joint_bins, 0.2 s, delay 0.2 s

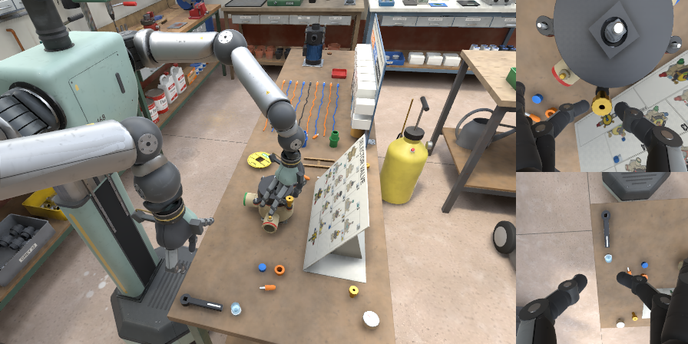R joints 124 56 -123 121 -77 13 61, 453 -299 292, 1 1 -100, -1 100 1, 36, tips 0 -28 145, 23 99 133, 0 26 147, -23 101 131. L joints 97 3 -124 61 -62 21 19, 635 56 159, 1 -1 -100, 67 74 0, 31, tips 0 25 145, 23 -93 137, 0 -23 146, -23 -93 136. Torso joints 816. Base. Camera 722 -619 857, -21 73 -65, 97 23 -5

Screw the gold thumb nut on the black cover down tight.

128 128 128 128 128 128 128 73 128 128 128 128 128 128 128 128 128 128 128 128 121 130 143 122 116 118 197 66 128 129 128 128 127 127 128 128 128 128 128 128 128 128 128 128
